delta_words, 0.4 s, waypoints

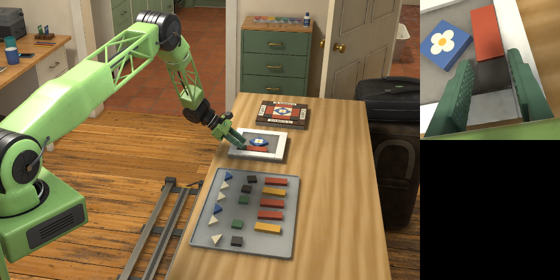R 127 1021 1777, 79 58 -19, -23 -1 -97, 39. Base. Camera 1886, -1 49 87, 100 1 0

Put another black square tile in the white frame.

R left 6 up 37 near 76 tipaway 1 open 5 B500500500
